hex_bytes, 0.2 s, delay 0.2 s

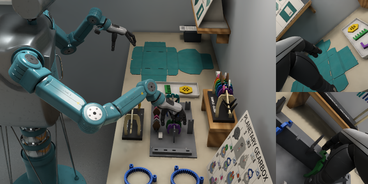R 155 961 1244, 9 100 -1, 99 -9 -5, 54, tips 15 -1 125, 15 94 125, 6 44 74. L -80 826 1734, 20 98 2, -97 21 -11, 96, tips 15 12 123, 21 -106 124, 4 -106 125. Base. Camera 1013, 0 54 84, 100 0 0

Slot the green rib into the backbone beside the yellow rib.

800800800800800800B588018058008067E68008008007F3800800800800800800000800800800800800800800800800800800800
